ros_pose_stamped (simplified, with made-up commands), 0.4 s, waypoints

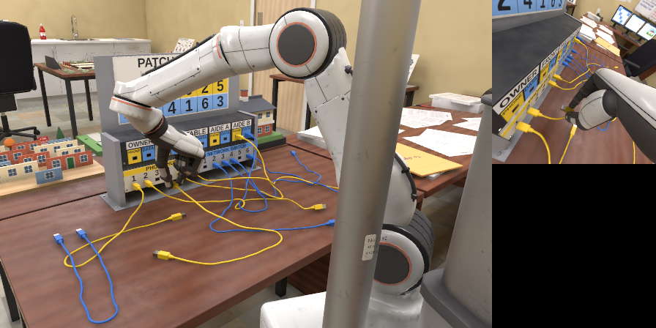R 580 303 92, 19 8 -98, 39 -92 0, 2, tips 21 48 177, 23 77 178, 9 65 88, -14 62 79, -31 59 72. Base. Camera -389 388 508, 90 -26 -36, -27 -96 2
pose: {position: {x: 0.5801, y: 0.3032, z: 0.0917}, orientation: {x: -0.975, y: -0.198, z: -0.101, w: 0.020}}
gripper: {position: 0.0020}
thumb: {thumb_x: 0.0207, thumb_y: 0.0477, thumb_z: 0.1769}
index: {index_x: 0.0230, index_y: 0.0775, index_z: 0.1785}
middle: {middle_x: 0.0092, middle_y: 0.0646, middle_z: 0.0884}
ring: {ring_x: -0.0144, ring_y: 0.0619, ring_z: 0.0790}
little: {little_x: -0.0314, little_y: 0.0594, little_z: 0.0717}
base: {forward: 0.0000, left: 0.0000, turn_left: 0.000}

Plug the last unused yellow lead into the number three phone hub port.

pose: {position: {x: 0.6217, y: 0.3218, z: 0.0771}, orientation: {x: -0.981, y: -0.150, z: -0.122, w: 0.021}}
gripper: {position: 0.0000}
thumb: {thumb_x: 0.0240, thumb_y: 0.0674, thumb_z: 0.1711}
index: {index_x: 0.0262, index_y: 0.0574, index_z: 0.1705}
middle: {middle_x: 0.0091, middle_y: 0.0646, middle_z: 0.0877}
ring: {ring_x: -0.0145, ring_y: 0.0620, ring_z: 0.0788}
little: {little_x: -0.0306, little_y: 0.0594, little_z: 0.0723}
base: {forward: 0.0001, left: 0.0001, turn_left: 0.000}
